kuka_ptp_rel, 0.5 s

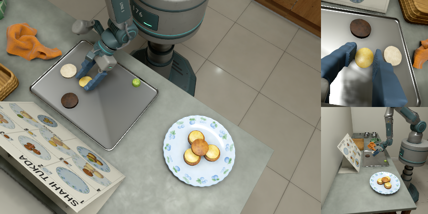R joints -13 51 137 -149 51 -1, 508 9 854, 64 -26 -72, -28 -95 9, 42. Torso joints 262. Camera 761 487 1745, -36 -19 -91, -63 77 8

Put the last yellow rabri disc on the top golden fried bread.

PTP_REL {A1 0.08, A2 -2.61, A3 0.95, A4 0.66, A5 -1.44, A6 -1.15}
GRIP(40.6)
